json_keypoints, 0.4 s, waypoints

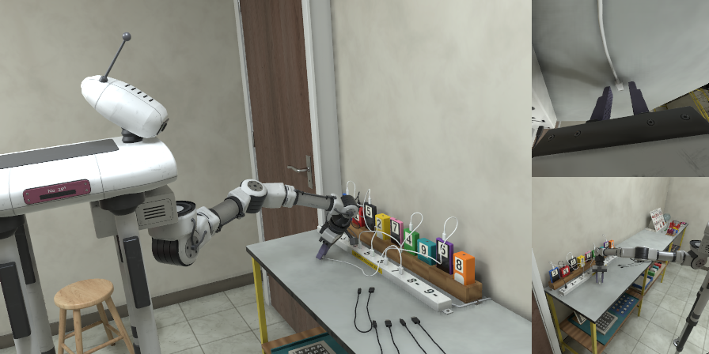R 808 295 22, -32 40 -86, -78 -62 0, 30. Base. Camera 29 -1390 822, 32 91 -26, 93 -35 -10
{"arm": {"points": [846.0, 246.5, 125.3, 827.3, 310.1, 22.2, 788.4, 279.0, 22.1]}, "base": [0.0, 0.0, 0.000]}

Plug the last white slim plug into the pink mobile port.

{"arm": {"points": [846.0, 246.5, 118.3, 815.7, 300.8, 15.2, 800.1, 288.3, 15.1]}, "base": [0.1, 0.1, 0.000]}
